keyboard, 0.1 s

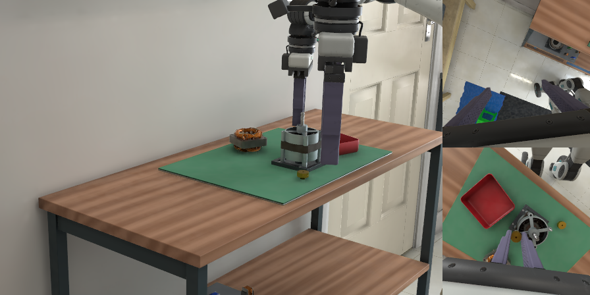R 195 437 1743, 0 100 0, -20 0 -98, 25. L 166 299 1054, 0 100 0, 13 0 99, 128. Base. Camera 1343, 0 28 96, 100 -2 0

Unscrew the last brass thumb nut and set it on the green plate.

R> q11 x25
